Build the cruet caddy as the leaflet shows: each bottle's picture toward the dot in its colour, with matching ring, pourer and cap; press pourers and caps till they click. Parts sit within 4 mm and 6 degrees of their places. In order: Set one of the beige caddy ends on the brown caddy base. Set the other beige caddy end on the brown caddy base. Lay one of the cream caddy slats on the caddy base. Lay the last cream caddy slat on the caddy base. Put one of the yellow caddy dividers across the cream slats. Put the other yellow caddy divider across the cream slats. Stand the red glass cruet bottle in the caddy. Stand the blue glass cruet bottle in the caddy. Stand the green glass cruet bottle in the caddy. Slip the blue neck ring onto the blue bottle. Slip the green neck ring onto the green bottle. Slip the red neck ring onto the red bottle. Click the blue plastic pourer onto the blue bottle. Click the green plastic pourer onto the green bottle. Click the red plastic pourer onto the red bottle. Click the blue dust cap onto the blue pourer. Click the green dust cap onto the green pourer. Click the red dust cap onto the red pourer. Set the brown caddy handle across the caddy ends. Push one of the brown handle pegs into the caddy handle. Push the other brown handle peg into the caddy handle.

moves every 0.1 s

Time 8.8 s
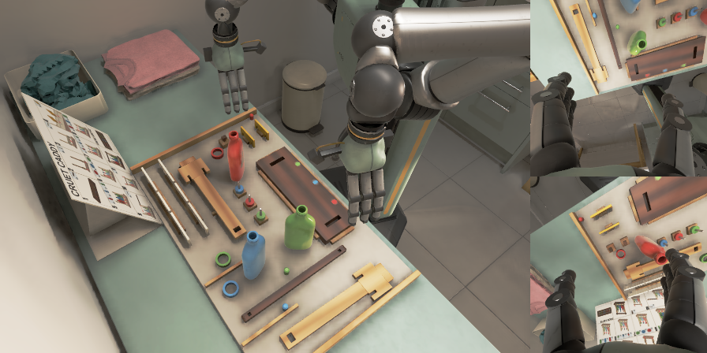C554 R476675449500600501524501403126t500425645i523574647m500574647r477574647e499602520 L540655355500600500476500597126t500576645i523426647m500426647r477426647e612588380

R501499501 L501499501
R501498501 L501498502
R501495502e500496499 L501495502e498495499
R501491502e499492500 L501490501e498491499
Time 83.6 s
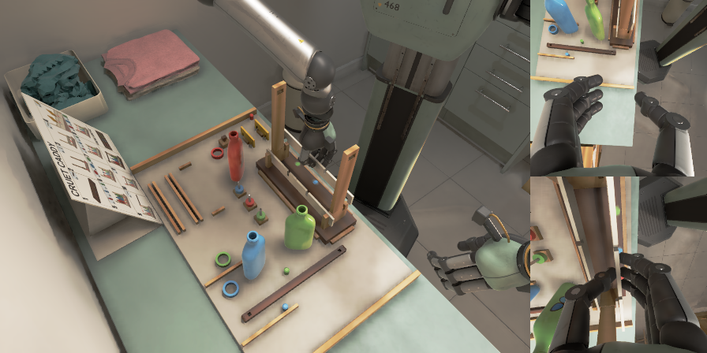C554 R533706411507600503582492557000t500490644i523507646m500507646r477507647e474599444 L584664319468583545580498560046t500533644i523469646m500469646r477468646e658584341

R499499501
hold
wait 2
R499500501
R498501500
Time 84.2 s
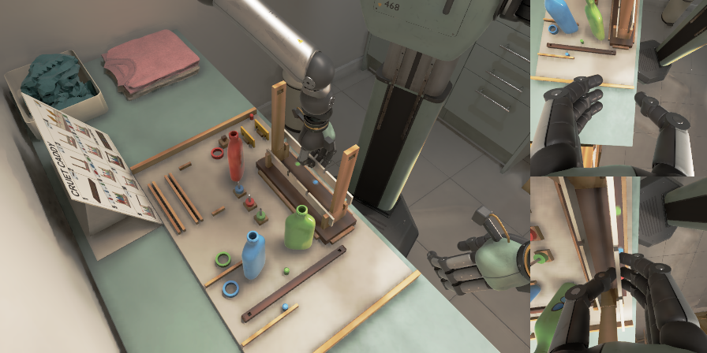C554 R532706410507600503582492557000t500490644i523507646m500507646r477507647e474599444 L584664319468583545580498560046t500533644i523469646m500469646r477468646e658584341

R498501500501500500500
R498501499
R498502499
R498502499501499499500
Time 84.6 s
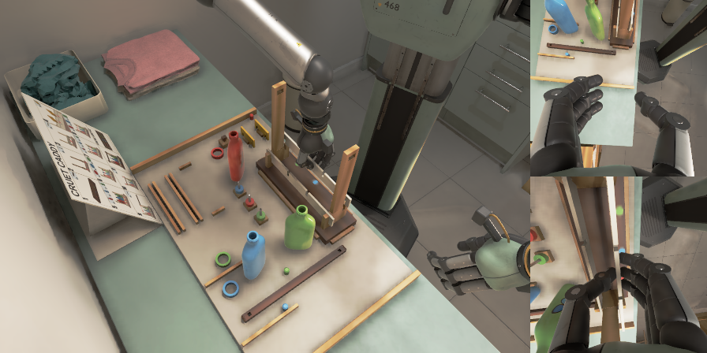C554 R531707410507600505581491557000t500490644i523507646m500507646r477507647e474600444 L584664319468583545580498560046t500533644i523469646m500469646r477468646e658584341

R498502499
R499502500500500500500
R500502502
R500502502
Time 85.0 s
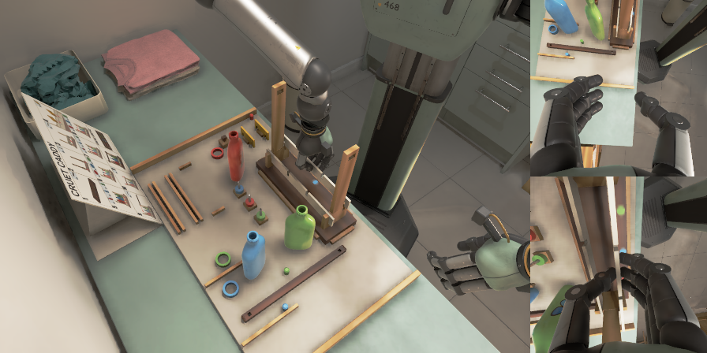C554 R531708409507600506581491558000t500490644i523507646m500507646r477507647e474601443 L584664319468583545580498560046t500533644i523469646m500469646r477468646e658584341

R500503502
R500502501
R500502501
R500502501
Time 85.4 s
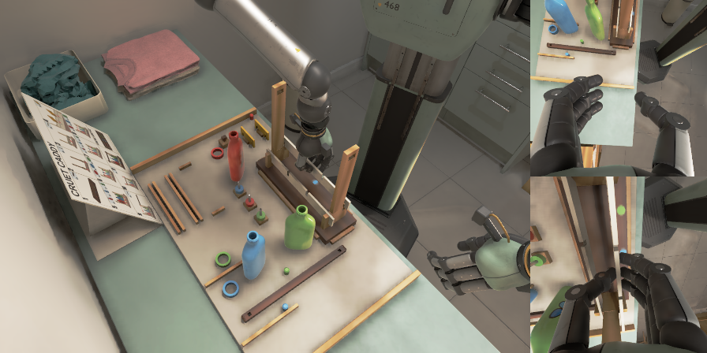C554 R531710409507600506581491558000t500490644i523507646m500507646r477507647e474602443 L584664319468583545580498560046t500533644i523469646m500469646r477468646e658584341

R500502502
R500503502
R500504501
R500504501
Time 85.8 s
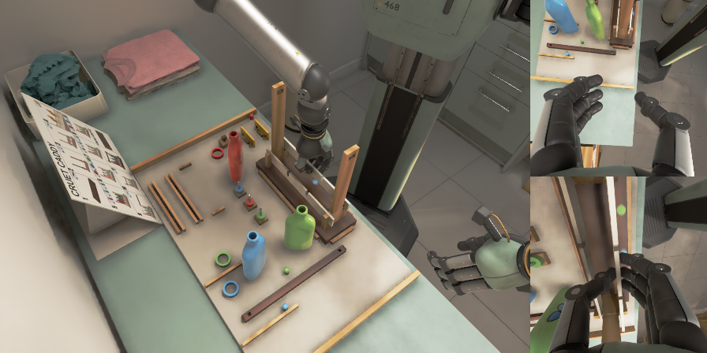C554 R531711409507600505581491558000t500490644i523507646m500507646r477507647e475603443 L584664319468583545580498560046t500533644i523469646m500469646r477468646e658584341

R499504501
R499504502
R500503502
Rt500525486m500483491r500484493
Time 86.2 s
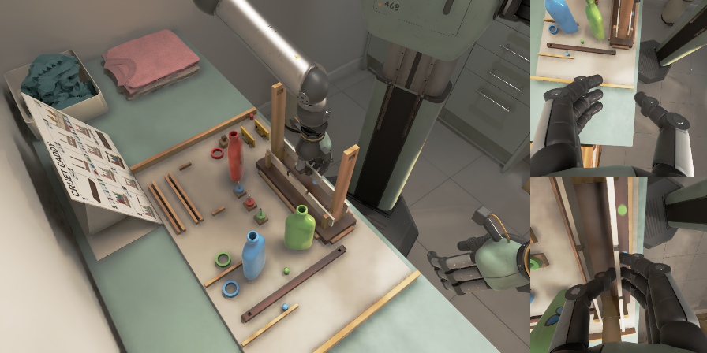C554 R531713409507600505581491558000t500490644i523507646m500507646r477507647e475604443 L584664319468583545580498560046t500533644i523469646m500469646r477468646e658584341

R500500501
R499500501
R499501501
hold
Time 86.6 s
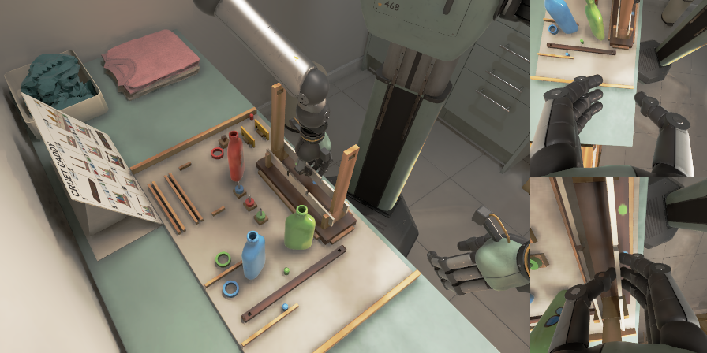C554 R531714409507600505581491558000t500490644i523507646m500507646r477507647e475604443 L584664319468583545580498560046t500533644i523469646m500469646r477468646e658584341

R501500502
hold
R501500502
hold
R499500501
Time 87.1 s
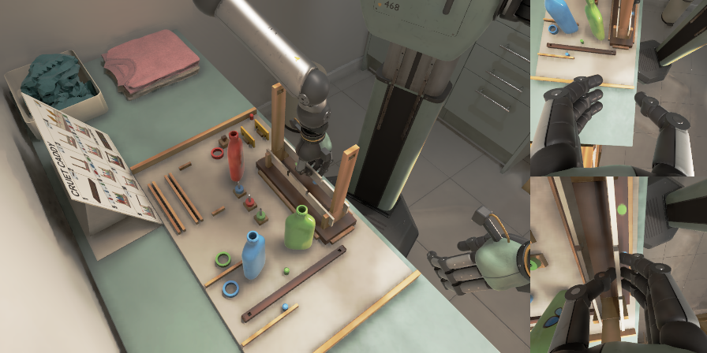C554 R531714409507600505581491558000t500490644i523507646m500507646r477507647e475605443 L584664319468583545580498560046t500533644i523469646m500469646r477468646e658584341

hold
R499501501
R499501501
hold
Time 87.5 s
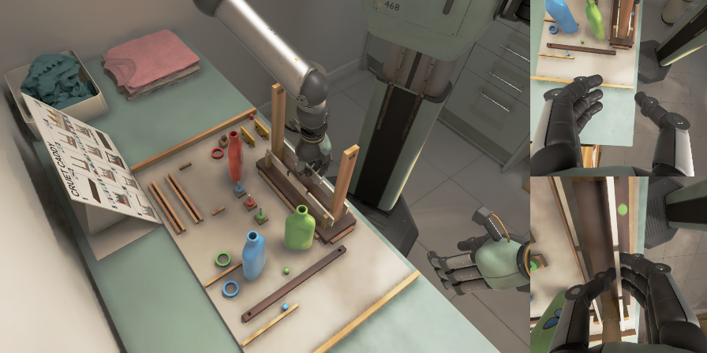C554 R531714409507600506581491558000t500490644i523507646m500507646r477507647e475605443 L584664319468583545580498560046t500533644i523469646m500469646r477468646e658584341

R500500501
R500502501
R500504501
R500504502
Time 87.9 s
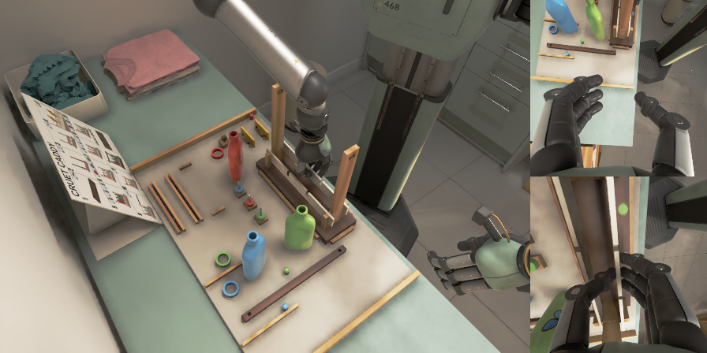C554 R531716409507600506581491558000t500490644i523507646m500507646r477507647e475606443 L584664319468583545580498560046t500533644i523469646m500469646r477468646e658584341

R500504502
R500504501
R500504501
R500504501
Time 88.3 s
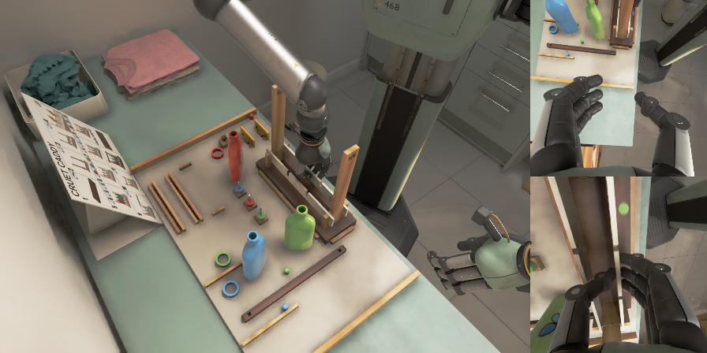C554 R531718409507600506581491558000t500490644i523507646m500507646r477507647e475607442 L584664319468583545580498560046t500533644i523469646m500469646r477468646e658584341

R500504502e501499498
R500503502e501498498
R500499501e500501500
hold
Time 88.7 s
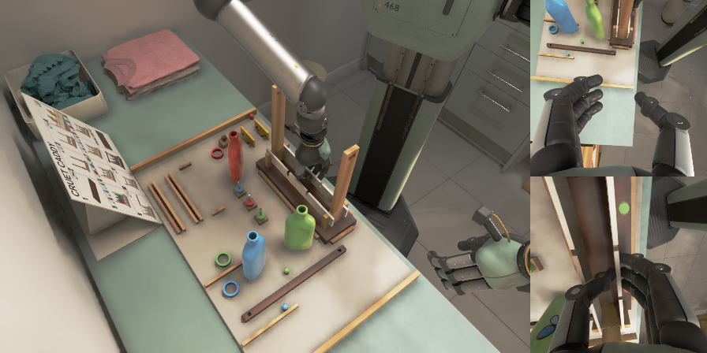C554 R531718409507600505581491558000t500490644i523507646m500507646r477507647e476607442 L584664319468583545580498560046t500533644i523469646m500469646r477468646e658584341

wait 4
R499500502t500520490i500487494m500486493r500487494
R499501502t500508497i500495498m500495498r500495498
Rt500499500i500501500m500501500r500501500
hold
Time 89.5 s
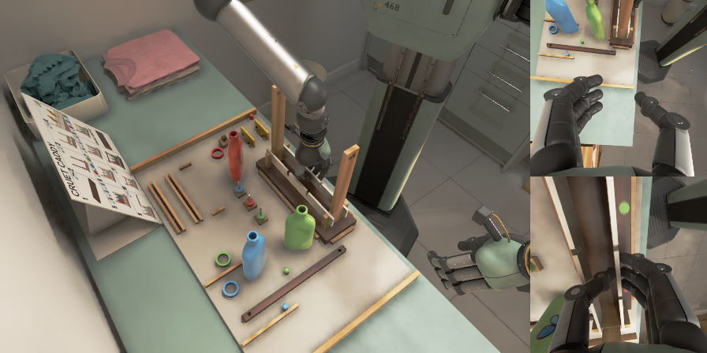C554 R531718409507600505581491558002t500489645i523508647m500508647r477508647e475607442 L584664319468583545580498560046t500533644i523469646m500469646r477468646e658584341

Rt500499500i500501500
Rm500501500r500501500
Rt500498500i500502500m500502500r500502500
R500499501t500493499i500507499m500508499r500508499
R500495502t500492499i500507499
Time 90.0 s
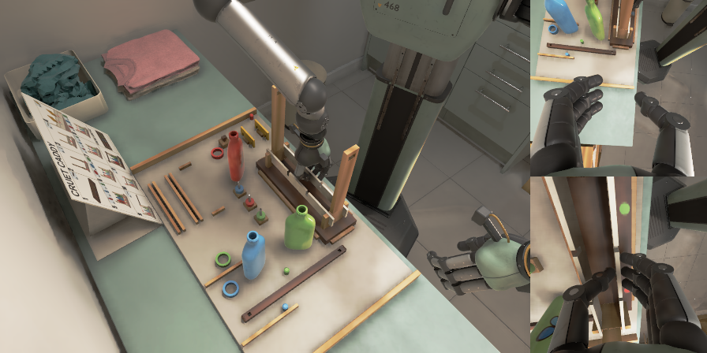C554 R531719409507600506581491558008t500486645i523511647m500512647r477511647e476608442 L584664319468583545580498560046t500533644i523469646m500469646r477468646e658584341

R500490502t500495500i500505500m500505500
R500483501t500499501r500502500
R501478502
R503478505
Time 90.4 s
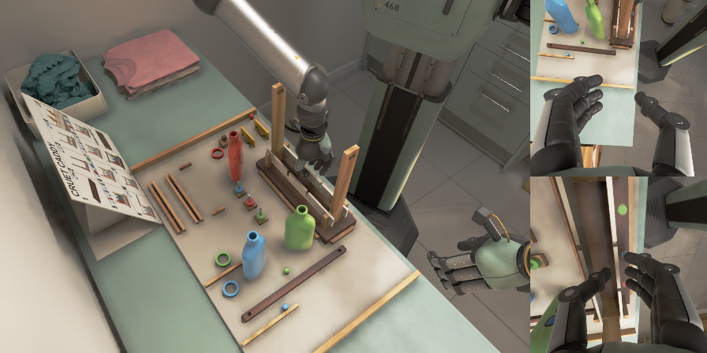C554 R531713409507600505581491558018t500481645i523516646m500517646r477517646e475604443 L584664319468583545580498560046t500533644i523469646m500469646r477468646e658584341

R507483510
R511493516
R514502520
R514508522
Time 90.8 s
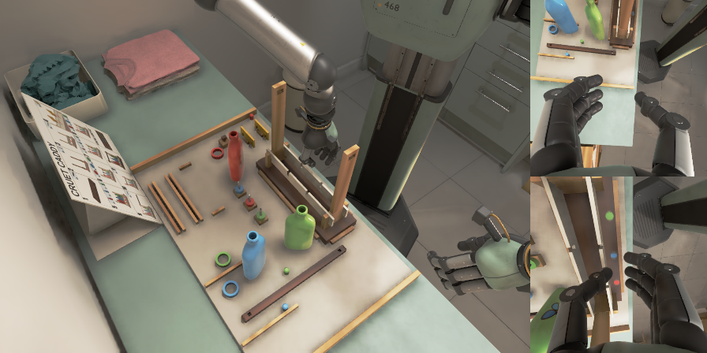C554 R535708414507600505581491558017t500482645i523516646m500517646r477517647e474603444 L584664319468583545580498560046t500533644i523469646m500469646r477468646e658584341

R513509520
R509506515
R505502509
R502500505
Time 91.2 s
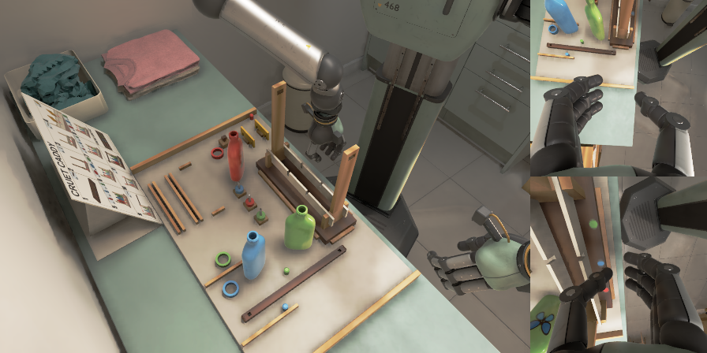C554 R540711421507600505581491558017t500482645i523516646m500517646r477517647e475606443 L584664319468583545580498560046t500533644i523469646m500469646r477468646e658584341

hold
hold
hold
B500501498
B500504490
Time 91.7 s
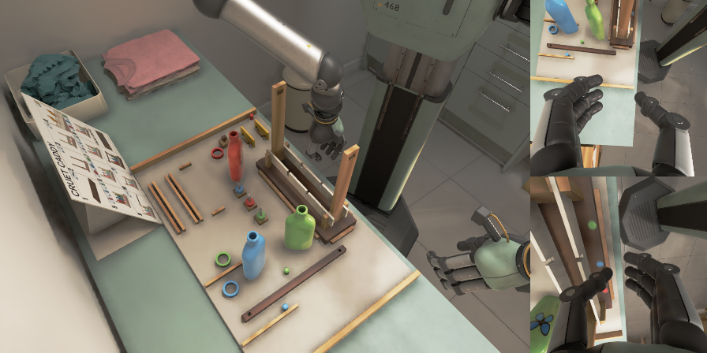C554 R540711422507600505581491557017t500482645i523516646m500517646r477517647e475606443 L584664319468583545580498560046t500533644i523469646m500469646r477468646e658584341

B499508480
B499512469
B498516460
B498520451
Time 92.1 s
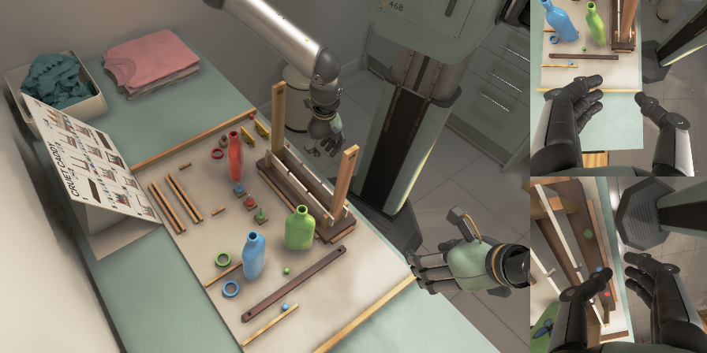C554 R540711425508600504587491549017t500482645i523516646m500517646r477517647e477606452 L573664319473583548586498551046t500533644i523469646m500469646r477468646e650584334

B498523442
B499526435
B499528430
B499529427
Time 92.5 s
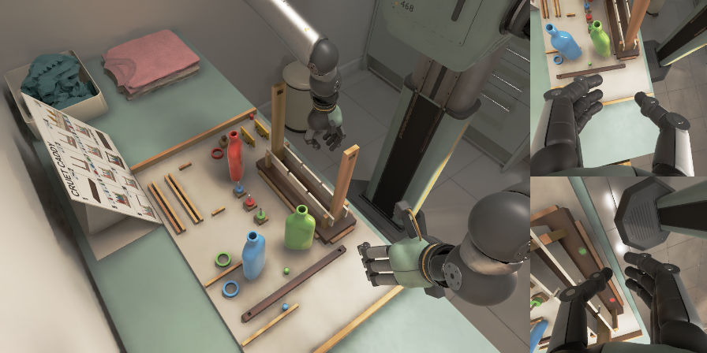C554 R541711431509600503594491533017t500482645i523516646m500517646r477517647e484606470 L555664321481583552593498536046t500533644i523469646m500469646r477468646e632584322

B498531422
B498531421
B499531421
B499530423
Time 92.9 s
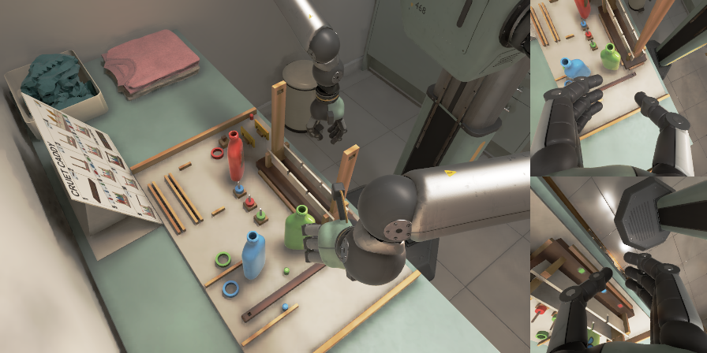C554 R544711441509600501599491507017t500482645i523516646m500517646r477517647e498606491 L528664330496583555600498510046t500533644i523469646m500469646r477468646e606584311

B498530425
B498527432
B499525437
B499522443
